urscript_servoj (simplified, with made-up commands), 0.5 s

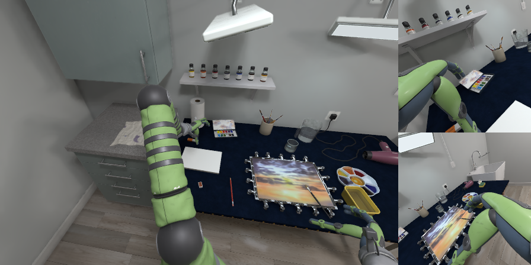R joints -54 24 -27 141 7 -34 51, 510 58 297, 24 73 -64, 96 -29 3, 118, tips 15 -28 141, 23 110 144, 6 110 144. L joints 70 31 5 102 114 40 -148, 481 777 141, 48 7 -88, -80 -39 -46, 118, tips 15 31 139, 23 -113 142, 6 -113 142. Torso joints 509. Camera 17 75 852, 41 65 -64, 85 -53 0
right: servoj([-0.9441, 0.4238, -0.4748, 2.4581, 0.1209, -0.5896, 0.8857])
right: rq_move(0)
right: set_thumb([0.015, -0.028, 0.141])
right: set_index([0.023, 0.110, 0.144])
right: set_middle([0.006, 0.110, 0.144])
left: servoj([1.2133, 0.5360, 0.0860, 1.7732, 1.9823, 0.7047, -2.5882])
left: rq_move(0)
left: set_thumb([0.015, 0.031, 0.139])
left: set_index([0.023, -0.113, 0.142])
left: set_middle([0.006, -0.113, 0.142])
set_torso([0.509])

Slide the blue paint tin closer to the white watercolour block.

left: servoj([1.0249, 0.7107, 0.0327, 1.4476, 1.5713, 0.5645, -2.4876])
